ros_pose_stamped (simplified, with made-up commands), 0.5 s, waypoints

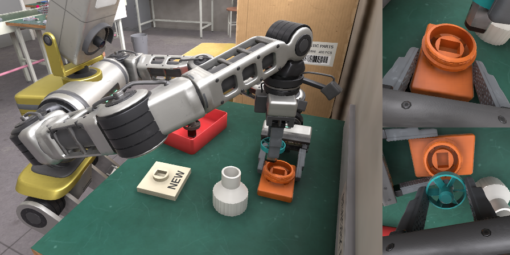R 533 -162 963, -1 0 -100, -3 -100 0, 48. L 557 -142 877, -19 -89 -42, -98 21 0, 71. Base. Camera 458 -662 1296, -16 84 -51, 99 16 -4
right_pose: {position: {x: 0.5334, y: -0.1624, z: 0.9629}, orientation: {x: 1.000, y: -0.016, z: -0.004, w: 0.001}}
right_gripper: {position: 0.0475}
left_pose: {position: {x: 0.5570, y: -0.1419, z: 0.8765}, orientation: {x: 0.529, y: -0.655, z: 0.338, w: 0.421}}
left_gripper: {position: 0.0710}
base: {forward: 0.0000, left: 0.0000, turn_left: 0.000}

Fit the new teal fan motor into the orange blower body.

right_pose: {position: {x: 0.5534, y: -0.1604, z: 0.9473}, orientation: {x: 1.000, y: -0.012, z: -0.001, w: 0.002}}
right_gripper: {position: 0.0375}
left_pose: {position: {x: 0.5570, y: -0.1421, z: 0.8763}, orientation: {x: 0.531, y: -0.655, z: 0.337, w: 0.419}}
left_gripper: {position: 0.0574}
